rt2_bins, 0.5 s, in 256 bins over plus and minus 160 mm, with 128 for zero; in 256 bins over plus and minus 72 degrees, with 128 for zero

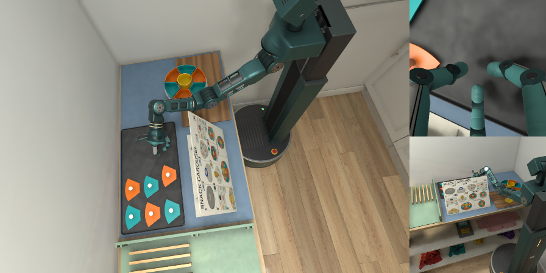R 679 270 43, 14 29 -95, -24 -92 -32, 31, tips 0 -24 152, 20 12 152, -21 12 153. Base. Camera 434 668 1117, 1 -37 -93, -99 14 -6

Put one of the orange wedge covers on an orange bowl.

0 112 192 136 157 123 140 202 128 128 128 128 128 128 128 128 128 128 128 128
